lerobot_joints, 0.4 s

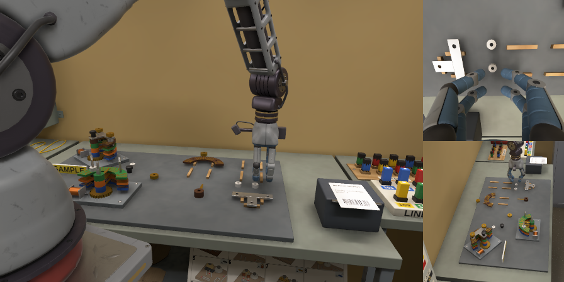R joints 14 52 93 0 36 -29, 820 -151 56, -1 0 -100, 97 25 -1, 27, tips 18 -22 147, 18 21 147, -18 22 146, -18 -21 146. Torso joints 498. Base. Camera 84 -312 388, 87 38 -31, 40 -92 1
{"j1.pos": 14.5, "j2.pos": 51.6, "j3.pos": 93.1, "j4.pos": 0.0, "j5.pos": 35.9, "j6.pos": -29.2, "grip.pos": 21, "thumb_x.pos": 18.0, "thumb_y.pos": -21.7, "thumb_z.pos": 146.8, "index_x.pos": 18.4, "index_y.pos": 21.1, "index_z.pos": 146.6, "middle_x.pos": -18.4, "middle_y.pos": 21.5, "middle_z.pos": 146.5, "ring_x.pos": -18.4, "ring_y.pos": -21.4, "ring_z.pos": 146.4, "t1.pos": 498.3, "forward.pos": 0.0, "left.pos": 0.0, "turn_left.pos": 0.0}

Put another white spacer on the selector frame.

{"j1.pos": 14.5, "j2.pos": 53.3, "j3.pos": 93.1, "j4.pos": -0.1, "j5.pos": 34.0, "j6.pos": -29.1, "grip.pos": 21, "thumb_x.pos": 18.0, "thumb_y.pos": -21.0, "thumb_z.pos": 146.8, "index_x.pos": 18.4, "index_y.pos": 21.0, "index_z.pos": 146.6, "middle_x.pos": -18.4, "middle_y.pos": 21.6, "middle_z.pos": 146.4, "ring_x.pos": -18.4, "ring_y.pos": -21.5, "ring_z.pos": 146.4, "t1.pos": 498.3, "forward.pos": 0.0, "left.pos": 0.1, "turn_left.pos": 0.0}
